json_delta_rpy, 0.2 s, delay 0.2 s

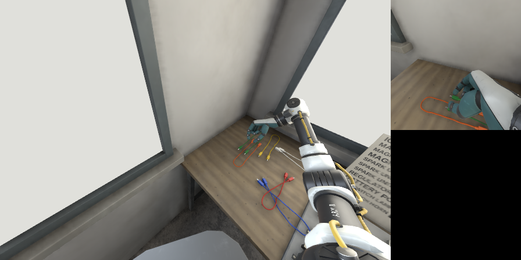R 491 -434 106, -29 47 -83, 89 46 -5, 8, tips 15 30 124, 16 63 125, 7 44 74, -10 40 66, -21 40 59. Base. Camera 122 -27 592, 70 -20 -68, -25 -97 2

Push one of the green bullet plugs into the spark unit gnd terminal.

{"arm": {"position": {"x": -1.7, "y": -1.9, "z": -26.9}, "rotation": {"roll": 0.1, "pitch": 0.2, "yaw": -1.3}}}
